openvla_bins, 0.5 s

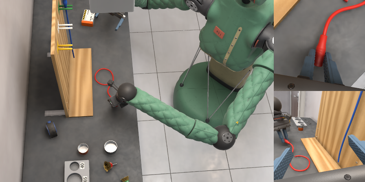R -153 -351 2037, -40 82 -42, -84 -51 -19, 110. L -107 59 2015, -30 26 92, 82 -43 39, 18. Camera 1807, 4 -51 -86

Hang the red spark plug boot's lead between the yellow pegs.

128 128 128 128 128 128 255 124 105 81 80 132 173 0
